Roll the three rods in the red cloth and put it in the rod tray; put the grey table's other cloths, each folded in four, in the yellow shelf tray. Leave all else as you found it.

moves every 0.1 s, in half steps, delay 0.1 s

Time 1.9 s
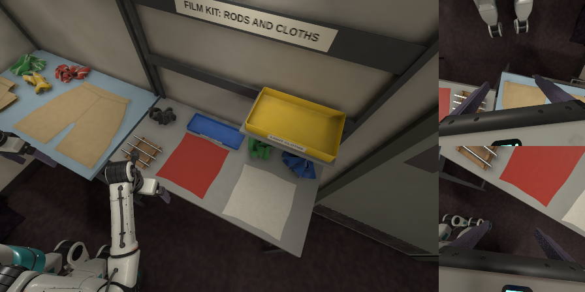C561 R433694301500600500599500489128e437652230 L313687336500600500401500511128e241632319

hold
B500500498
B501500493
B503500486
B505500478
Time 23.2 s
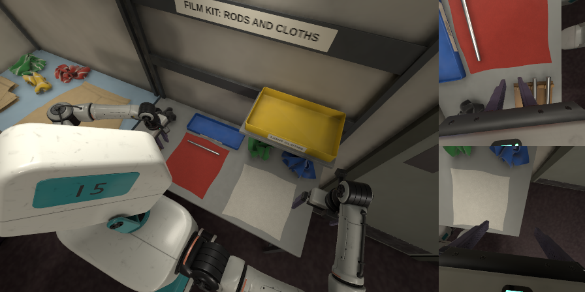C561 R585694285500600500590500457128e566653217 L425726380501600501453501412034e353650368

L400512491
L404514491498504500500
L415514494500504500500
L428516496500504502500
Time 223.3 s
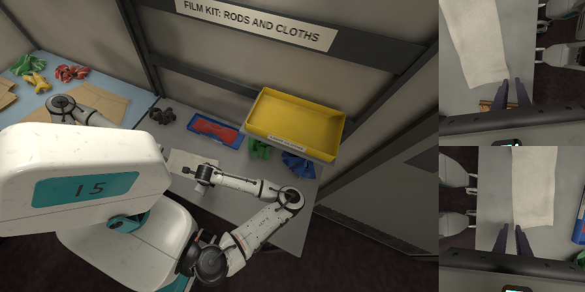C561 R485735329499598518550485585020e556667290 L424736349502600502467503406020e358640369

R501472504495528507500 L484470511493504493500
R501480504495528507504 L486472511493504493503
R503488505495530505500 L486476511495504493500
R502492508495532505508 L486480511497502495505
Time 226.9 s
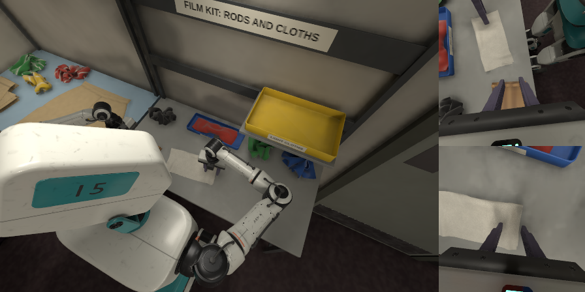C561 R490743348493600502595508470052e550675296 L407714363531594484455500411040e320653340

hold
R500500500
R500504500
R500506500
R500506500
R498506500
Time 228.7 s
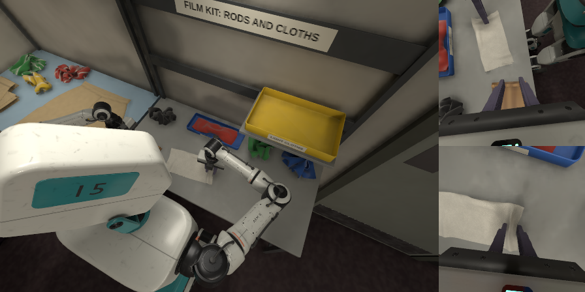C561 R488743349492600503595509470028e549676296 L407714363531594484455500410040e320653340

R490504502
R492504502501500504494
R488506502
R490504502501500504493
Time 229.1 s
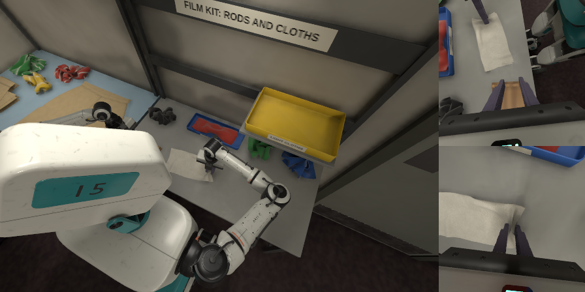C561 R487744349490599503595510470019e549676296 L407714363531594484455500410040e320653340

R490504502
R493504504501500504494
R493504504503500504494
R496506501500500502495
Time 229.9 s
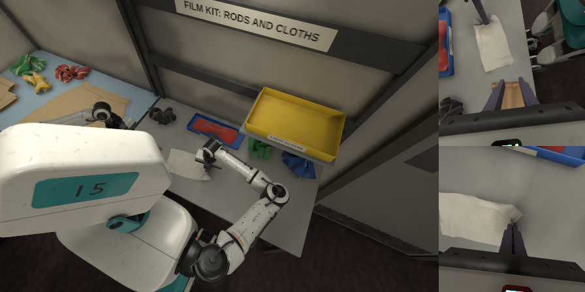C561 R484743350488599504595513470003e548677297 L407714363531594484455500411040e320653340

hold
R500498500498500498500
R500494500497500496500
R498486500497500495500
R496480501497498495500
R495476503498498492500
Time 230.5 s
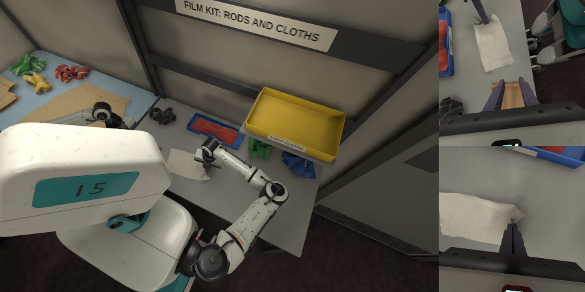C561 R484742350490599503595510470003e547676299 L407714363531594484455499410040e320653340

R491472504498500490500
R486468503496500489500
R485466505496500489500
R489478504
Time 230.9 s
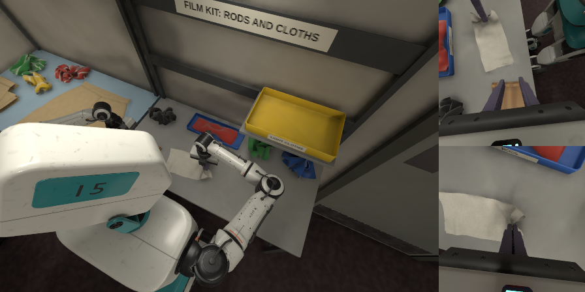C561 R482736351497600500596503471003e543672304 L407714363531594484455500411040e320653340

R496492501
hold
hold
hold
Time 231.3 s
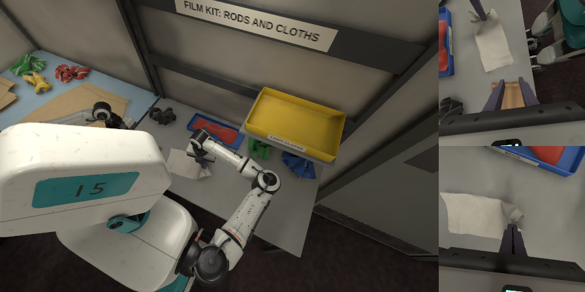C561 R480733351500600500596500471003e540670306 L407714363531594484455499411040e320653340

hold
R504472497500504498500
R509446494500508498500
R511436492500508500500
R512440489500508500500
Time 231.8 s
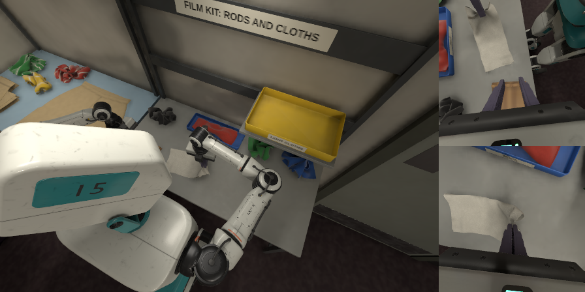C561 R481727351500600500595500468003e541667306 L407714363531594484455499410040e320653340

R515442491502508498500
R514444489502508498500e513460493
R514446489502508500500e516448491
R516446487500510500500e516450487
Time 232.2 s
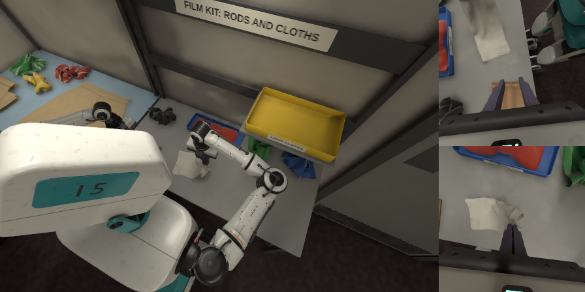C561 R484714348501600501593500462003e544660305 L407714363531594484455499411040e320654340

R518448486500510500500e512456487
R518452486502508498500e511456485
R516454489502508498500e515454481
R516454489502510500500e513460481
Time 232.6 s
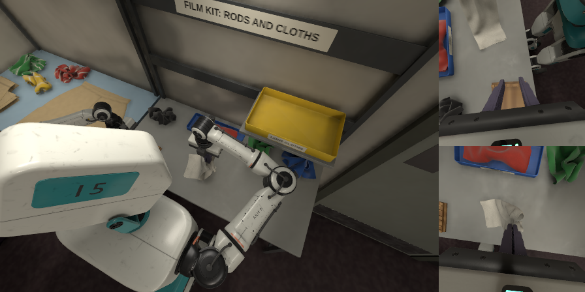C561 R488703345502600503590500456003e547650301 L407714363531594484455499411040e320653340

R516458489502512500500e513470481
R516460489504512499500e510464480
R516462489504512497500e508456478
R516462489504512497500e508462478
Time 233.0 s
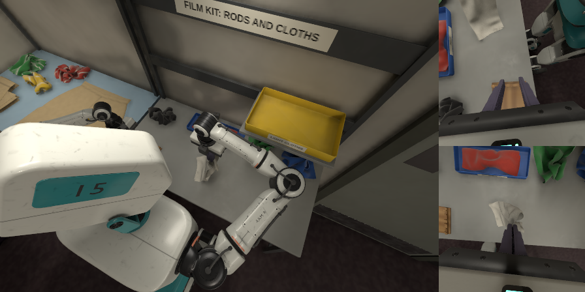C561 R491693343502600505586501449003e550641297 L407714363531594484455499411040e320653340

R516462491504512499500
R516464491504512499500
R513464491504512499500
R511462494504512499500e502468481
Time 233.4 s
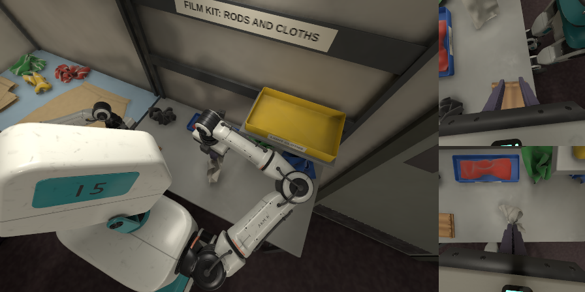C561 R495685341504600508581501441003e551635293 L407714363531594484455499411040e320653340

R511462494504512499500e499456476
R509462494504512499500e500462478
R507462495504512499500
R507466495504512499500
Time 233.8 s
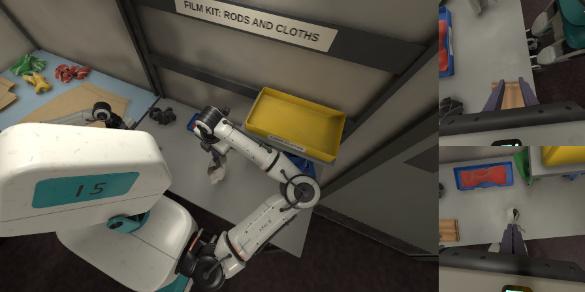C561 R497676339505599511575503434003e552627288 L407714363531594484455500411040e320653340

R505480497
hold
R500498500
hold
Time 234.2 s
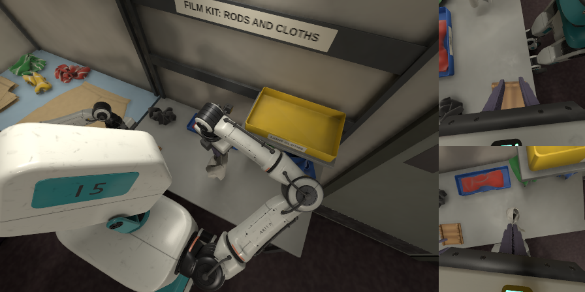C561 R498672338506599512572504430003e551625286 L407714363531594484455499411040e320653340

hold
hold
hold
hold
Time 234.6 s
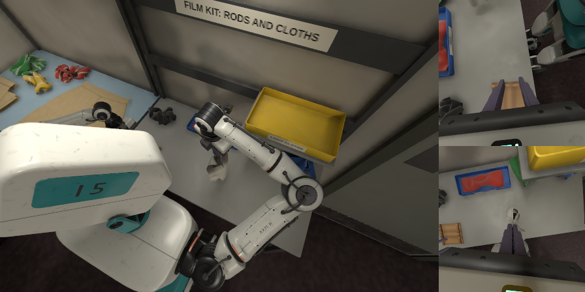C561 R498671338506599512572504430003e551625286 L407714363531594484455499411040e320653340

hold
hold
hold
hold
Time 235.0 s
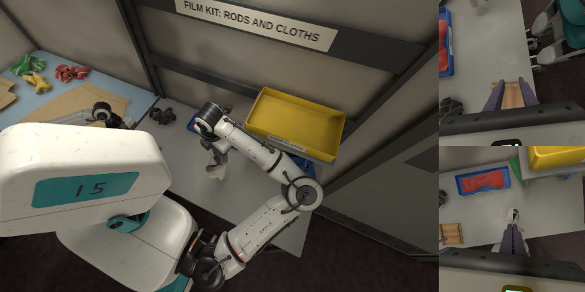C561 R498672338506599512572504430003e551625286 L407714363531594484455499411040e320653340

hold
hold
hold
hold
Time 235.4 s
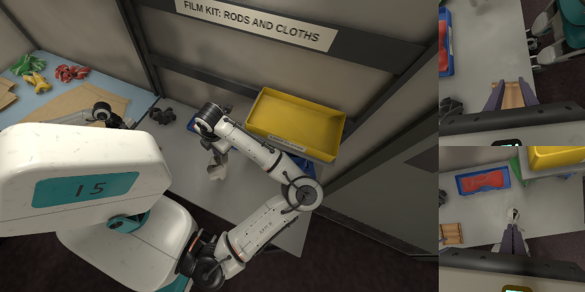C561 R498672338506599512572504430003e551625286 L407714363531594484455499410040e320653340

hold
hold
hold
hold
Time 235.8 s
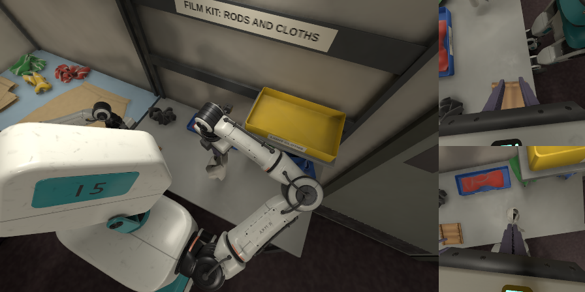C561 R498672338506599512572504430003e551625286 L407714363531594484455499410040e320653340

hold
hold
hold
hold
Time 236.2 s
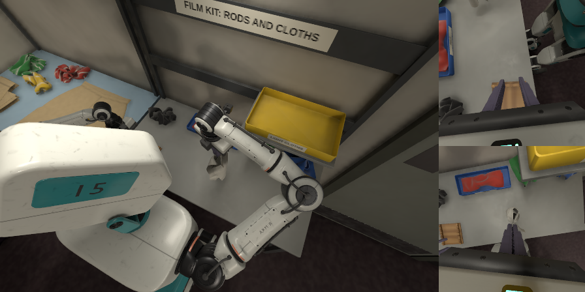C561 R498672338506599512572504430003e551625286 L407714363531594484455499410040e320653340

hold
hold
hold
hold
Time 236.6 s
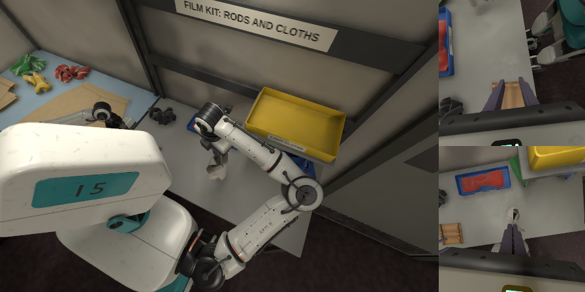C561 R498672338506599512572504430003e551625286 L407714363531594484455499410040e320653340

hold
hold
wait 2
R504496499502502500500
R505492497502504500500
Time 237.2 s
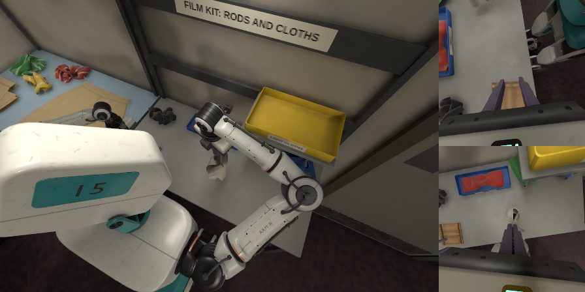C561 R498671338506599512572504430003e551625286 L407714363531594484455499410040e320653340

R507490496502506500500
R507488496502506500500e501482484
R509486494502506500500e502478477
R511484492502506502500e502482479
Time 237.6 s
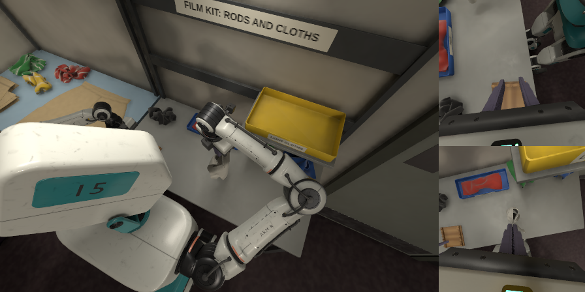C561 R500669337507599514569505428003e552623284 L407714363531594484455499411040e320653340

R513482491504508501500
R515480491504508501500
R516476491504510499500
R518472490504512499500
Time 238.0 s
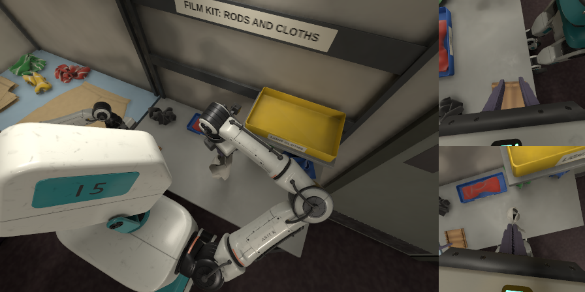C561 R503665336507598516564508424003e553620279 L407714363531594484455500410040e320653340

R520468490504514501500
R524464487506514501500e505480464
R527460484508516500500e501470455
R529456484508518500500e502476457
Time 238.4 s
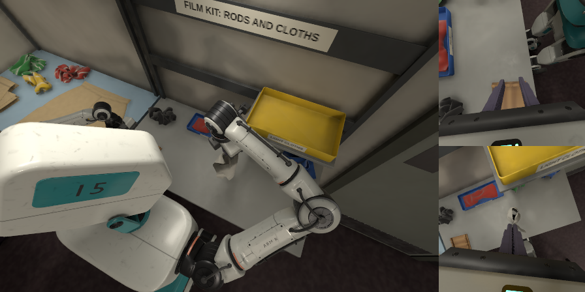C561 R507658333509598520556512418003e554617274 L407714363531594484455499411040e320653340

R533454483508520500500e502480459
R535452483508520500500e499476453
R537446480510522500500e497478454
R539442480510524500500e495478454
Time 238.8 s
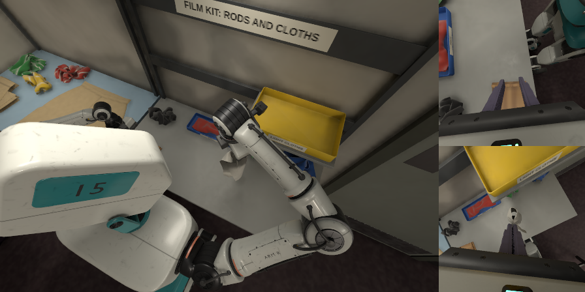C561 R515647329511596525543518412003e555612264 L407714363531594484455499411040e320653340

R541442480513524502500e494478448
R543440479515524503500e498488451
R545438479517524503500e502496459
R545436481519526502500
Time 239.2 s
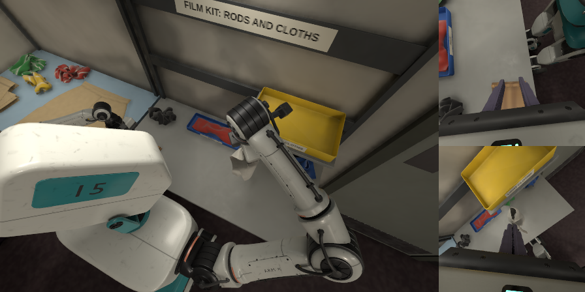C561 R524634324515593532526528408003e554609253 L407714363531594484455499411040e320653340

R547434482521526502500
R547434482521524504500
R548436484519524504500
R546440487519526502500
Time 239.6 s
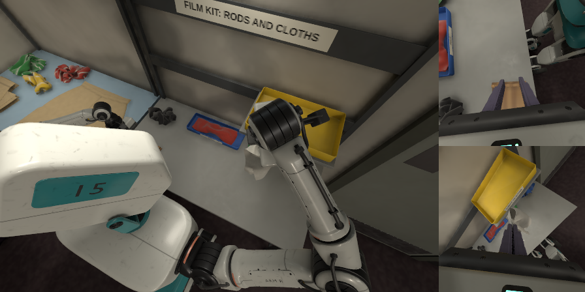C561 R534619320519588543507543410003e555609245 L407714363531594484455499411040e320653340

R545442489519524502500
R543446489519522502500e494494479
R541450490517520503500e494494481
R537454493517518503500
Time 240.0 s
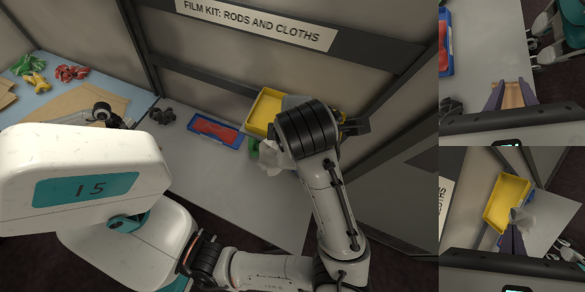C561 R544607318525582551491555417003e554608241 L407714363531594484455499411040e320653340

R539458500517516503500
R538462507517514503500
R536466509515512501500
R533470512515510501500
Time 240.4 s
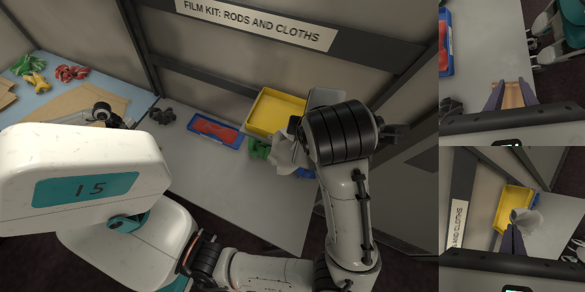C561 R552598318529577558480564425003e553607239 L407714363531594484455499411040e320653340

R529474515513508502500
R529478515513508502500
R525480513511506502500
R523482512508506500500
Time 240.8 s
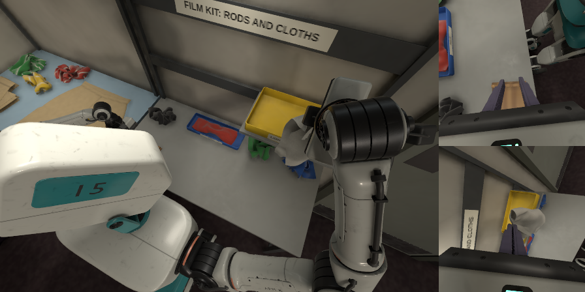C561 R559593321531571563475570433003e553607240 L407714363531594484455499410040e320653340

R518486511508504500500
R516488511506504501500
R516490507506504501500
R512490508506504501500
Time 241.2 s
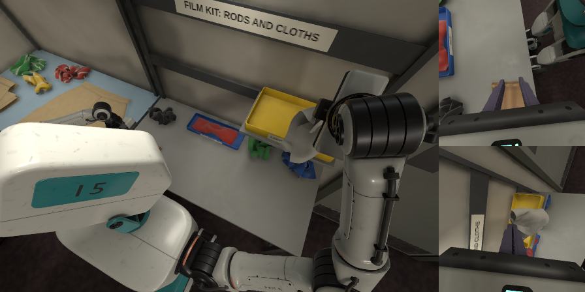C561 R563590323533568565472573437003e553607241 L407714363531594484455500410040e320653340

R509492506
R509494506502502502500
R505496503502502500500
hold
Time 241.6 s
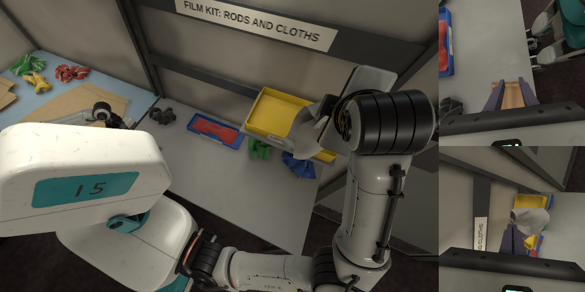C561 R565588324533567566470574440003e553607241 L407714363531594484455499410040e320653340

hold
hold
hold
hold
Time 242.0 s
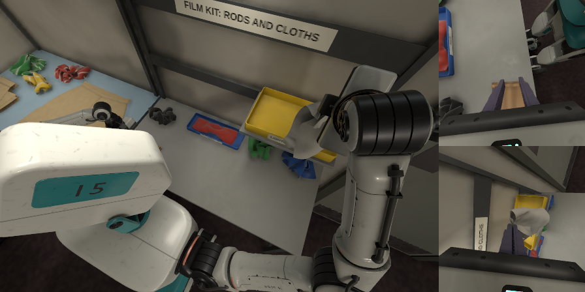C561 R565588324534566567470575441003e553607241 L407714363531594484455499410040e320653340

hold
hold
hold
hold
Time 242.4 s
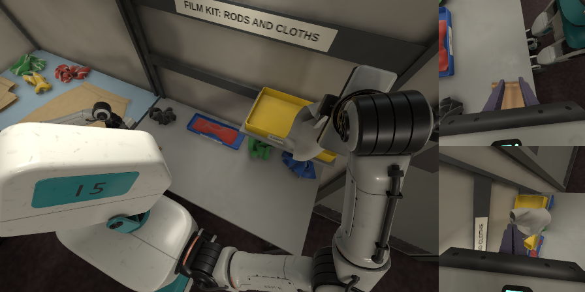C561 R565588324534566567470575440003e553607241 L407714363531594484455499411040e320653340

hold
hold
hold
hold
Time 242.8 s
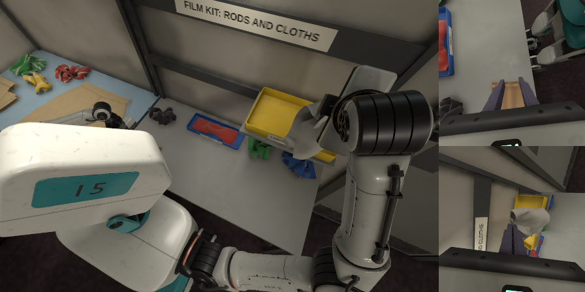C561 R565588324534566567470575440003e553607241 L407714363531594484455499411040e320653340

hold
hold
hold
hold
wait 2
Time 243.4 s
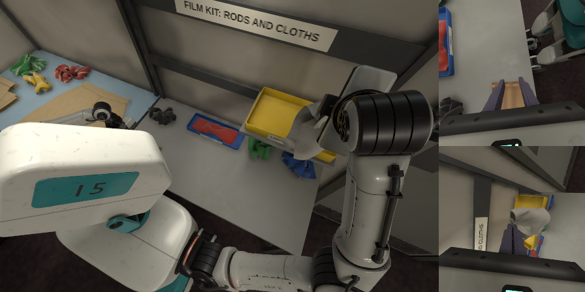C561 R565588324534567567470575440003e553607241 L407714363531594484455499411040e320653340

hold
hold
R505500503
R507500507
R510500508
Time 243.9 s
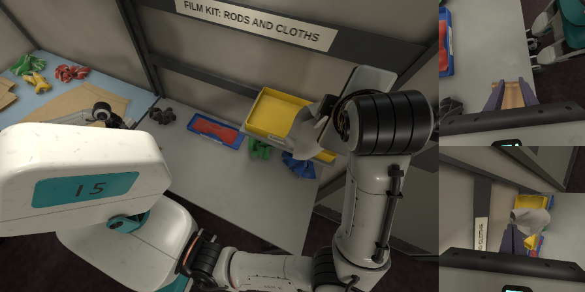C561 R565588324534566567470575440003e553607241 L407714363531594484455500410040e320653340

R512500508
R512500508502500500500
R512500510
R516500511502500500500
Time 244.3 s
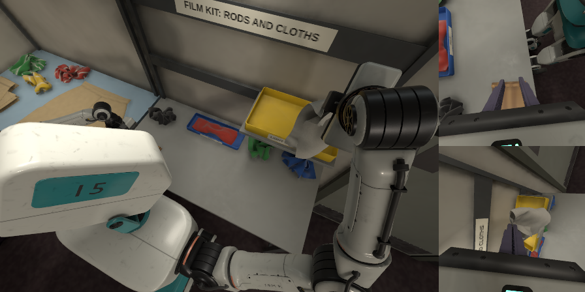C561 R568588326534566567470575441003e553607242 L407714363531594484455500410040e320653340

R519500515
R520500516502500500500
R520502516
R522502518502500500500
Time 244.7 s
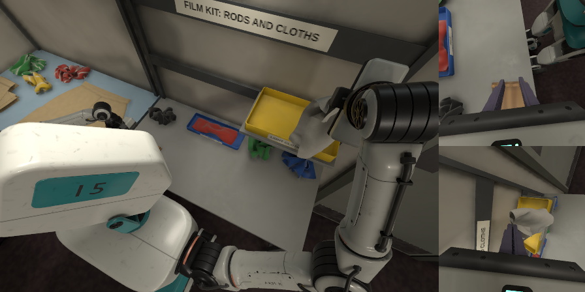C561 R572588329534566567471575441003e554607244 L407714363531594484455500410040e320653340

R522502520502500500500
R523502522
R521508522502500500500
R519522523
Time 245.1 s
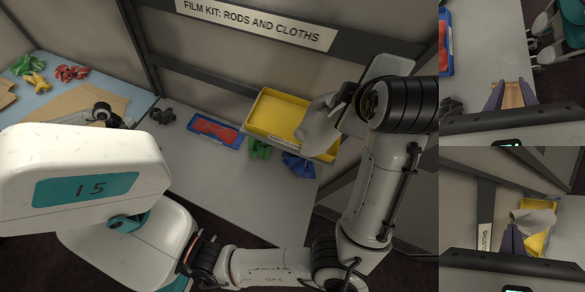C561 R577589333534565568471576442003e554608247 L407714363531594484455500410040e320653340

R518534521
R516544521
R515548522e516522491
R513550522498500502500
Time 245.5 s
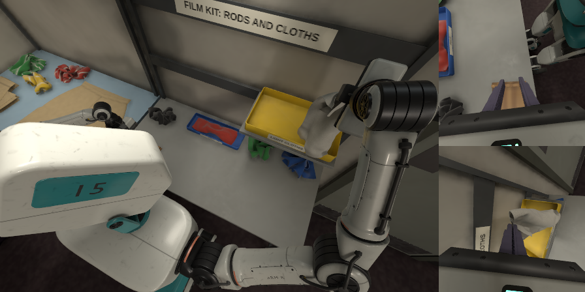C561 R581595338534565568471576442003e557612247 L407714363531594484455500411040e320653340

R511548522496500503500
R511546526495500503500
R516540529495500503500
R517536533495500503500
